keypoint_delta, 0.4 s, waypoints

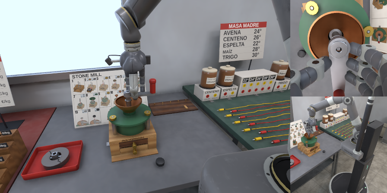R -50 275 606, -1 100 8, -1 -8 100, 25, tips 0 -25 174, 30 24 178, 0 24 178, -30 23 178. Base. Camera 533, -1 44 90, 100 3 0

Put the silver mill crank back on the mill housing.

R500505500500498515501501485t500535483i500477492m500478492r500478492 B500500500
